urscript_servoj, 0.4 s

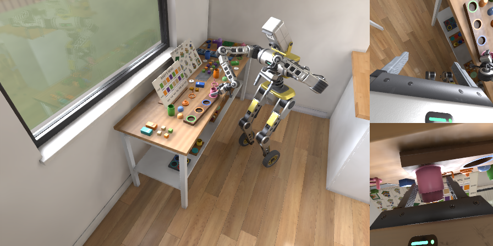R joints 97 27 -134 115 47 -101 -28, 443 -263 62, 50 -68 -54, 80 60 0, 73. L joints 114 53 -79 113 98 -98 51, 427 199 342, 37 -7 -93, -17 -98 0, 110. Torso joints 387. Base. Camera 1544 1046 1196, -39 -64 -66, -84 53 -2
servoj([1.6986, 0.4643, -2.3355, 2.0096, 0.8226, -1.7564, -0.4851]) # right
rq_move(86) # right
servoj([1.9931, 0.9290, -1.3824, 1.9705, 1.7142, -1.7049, 0.8981]) # left
rq_move(0) # left
set_torso([0.387])
set_base([0.000, 0.000, 0.0000])

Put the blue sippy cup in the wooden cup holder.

servoj([1.7345, 0.3972, -2.2204, 2.1104, 0.9751, -1.8898, -0.3798]) # right
servoj([1.9872, 0.9334, -1.3853, 1.9789, 1.7089, -1.6984, 0.9005]) # left
set_torso([0.390])
set_base([0.000, 0.000, 0.0001])
